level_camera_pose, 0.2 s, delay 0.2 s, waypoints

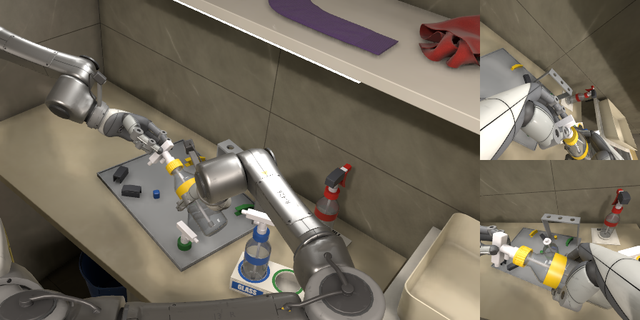R -39 772 782, -62 76 18, 66 39 64, 16, tips 16 36 131, 25 72 134, 6 64 131, -11 70 130. L -104 701 884, 74 19 -64, -49 -50 -72, 10, tips 16 -35 133, 27 -61 135, 7 -61 135, -12 -47 60. Base. Camera 976, 6 63 78, 99 -10 0
R490693445438576518566539564016t500500500i500500500m500500500r500500500 L474675471574519436451450428010t500500500i500500500m500500500r500500500 B500500500

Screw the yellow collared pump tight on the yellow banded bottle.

R490693445438576518566539564004i500501500r500501500 L474675471569513429429495430000t492468487i496516493m499514493
